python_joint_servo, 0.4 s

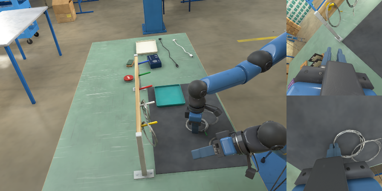R joints -31 66 27 0 -93 43, 652 124 865, 0 0 -100, -21 -98 0, 4. L joints 25 28 110 28 -83 -70, 674 378 1015, 86 -11 -50, -45 -61 -65, 22. Torso joints 558. Camera 755 860 1614, 12 -80 -59, -99 -8 -9
right.servo_j([-0.534, 1.155, 0.469, 0.003, -1.626, 0.744])
right.gripper.move(0.004)
left.servo_j([0.434, 0.485, 1.912, 0.484, -1.441, -1.215])
left.gripper.move(0.022)
torso.move(0.558)

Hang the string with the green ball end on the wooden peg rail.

right.servo_j([-0.531, 1.028, 0.881, 0.010, -1.797, 0.870])
right.gripper.move(0.000)
left.servo_j([0.436, 0.484, 1.914, 0.484, -1.441, -1.215])
